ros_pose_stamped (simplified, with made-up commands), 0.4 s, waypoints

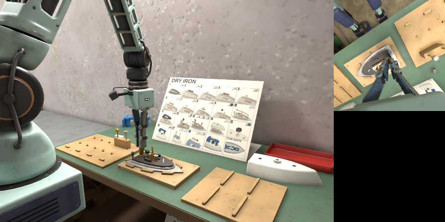R 416 65 922, 0 0 -100, 22 98 0, 8. Base. Camera -108 -480 1204, 75 62 -23, 63 -78 -2
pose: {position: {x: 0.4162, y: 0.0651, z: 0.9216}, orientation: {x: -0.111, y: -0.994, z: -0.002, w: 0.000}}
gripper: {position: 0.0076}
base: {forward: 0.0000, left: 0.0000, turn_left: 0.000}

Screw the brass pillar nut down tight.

pose: {position: {x: 0.4162, y: 0.0651, z: 0.9216}, orientation: {x: -0.369, y: -0.929, z: -0.003, w: -0.001}}
gripper: {position: 0.0000}
